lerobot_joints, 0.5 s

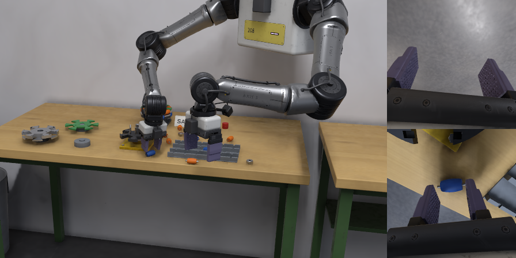R joints 58 34 -104 91 55 -72 -17, 436 -209 43, -1 -21 -98, -100 5 0, 42. L joints 44 37 -46 86 54 -98 32, 563 289 210, 0 0 -100, 0 100 0, 94. Torso joints 530. Base. Camera 1256 1222 645, -55 -78 -31, -82 57 2
{"right_j1.pos": 57.7, "right_j2.pos": 34.2, "right_j3.pos": -104.3, "right_j4.pos": 90.8, "right_j5.pos": 54.8, "right_j6.pos": -71.9, "right_j7.pos": -16.9, "right_grip.pos": 45, "left_j1.pos": 44.2, "left_j2.pos": 36.8, "left_j3.pos": -45.9, "left_j4.pos": 85.6, "left_j5.pos": 53.8, "left_j6.pos": -97.7, "left_j7.pos": 32.1, "left_grip.pos": 100, "t1.pos": 529.7, "forward.pos": 0.0, "left.pos": 0.0, "turn_left.pos": 0.0}

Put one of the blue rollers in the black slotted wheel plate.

{"right_j1.pos": 56.1, "right_j2.pos": 33.1, "right_j3.pos": -104.3, "right_j4.pos": 87.9, "right_j5.pos": 54.2, "right_j6.pos": -70.3, "right_j7.pos": -17.2, "right_grip.pos": 45, "left_j1.pos": 44.2, "left_j2.pos": 36.8, "left_j3.pos": -45.9, "left_j4.pos": 85.6, "left_j5.pos": 53.8, "left_j6.pos": -97.6, "left_j7.pos": 32.1, "left_grip.pos": 100, "t1.pos": 529.8, "forward.pos": 0.1, "left.pos": 0.0, "turn_left.pos": 0.0}
